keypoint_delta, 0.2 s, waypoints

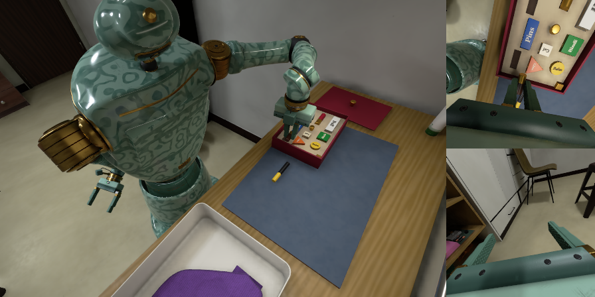R -639 870 471, -33 28 -90, -93 4 36, 110. L 176 535 525, 0 100 0, 82 0 -57, 14. Base. Camera 1367, -7 74 66, 100 9 0

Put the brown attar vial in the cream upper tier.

R500500500500500500500500500 L503511535495501502504501500 B500500500
